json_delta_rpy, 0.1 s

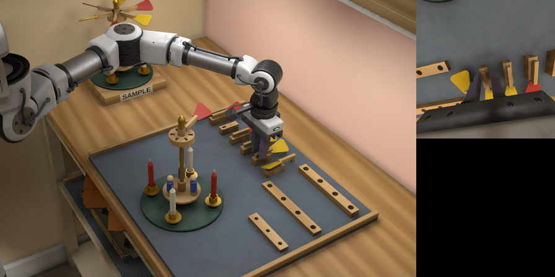R 811 -143 51, 0 0 -100, -1 100 0, 22. Base. Camera 69 -1061 973, 43 67 -60, 85 -52 2

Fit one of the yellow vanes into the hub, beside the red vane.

{}
